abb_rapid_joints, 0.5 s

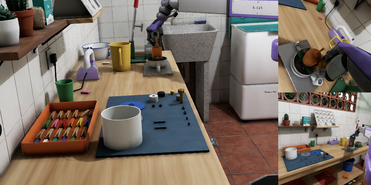R joints 77 91 283 32 -82 -76, 316 -736 145, -7 1 -100, 100 -6 -7, 16, tips 14 31 122, 24 62 123, 6 62 122, -8 30 73, -17 31 64. Torso joints 687. Base. Camera 1371 894 513, -47 -82 -32, -86 51 -6
MoveAbsJ [77.2,90.5,283.5,31.9,-81.9,-76.0], vmax, fine, tool0;
g_MoveTo 16.3;
Set_thumb [14.5,31.2,121.8];
Set_index [23.8,62.4,122.8];
Set_middle [5.8,62.5,122.2];
Set_ring [-8.2,30.1,72.8];
Set_little [-17.1,30.6,64.3];
Set_torso [686.6];
Set_base [0.0,0.0,0.0];

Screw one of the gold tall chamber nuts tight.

MoveAbsJ [73.1,90.6,212.2,10.0,-59.2,-18.8], vmax, fine, tool0;
g_MoveTo 1.3;
Set_thumb [16.7,49.9,114.6];
Set_index [22.0,53.1,120.4];
Set_middle [5.6,54.8,119.0];
Set_ring [-8.0,28.2,65.4];
Set_little [-15.8,30.4,58.1];
